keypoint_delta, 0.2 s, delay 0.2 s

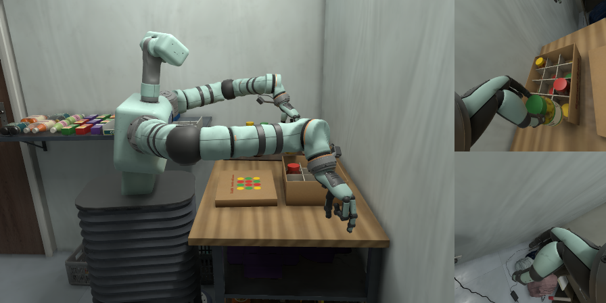R 233 405 715, 0 100 0, 40 1 -92, 38, tips 12 5 104, 13 73 105, 5 37 62. L 226 363 1321, 0 100 0, -71 -1 71, 24, tips 13 -15 105, 12 -65 105, 5 -38 53. Base. Camera 546, -1 31 95, 100 4 0

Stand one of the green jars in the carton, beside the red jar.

R500500500498499504502499496t500500500i500499500m500500500 L494502403514500489489499509t501480496i502520496m500500501 B500500500
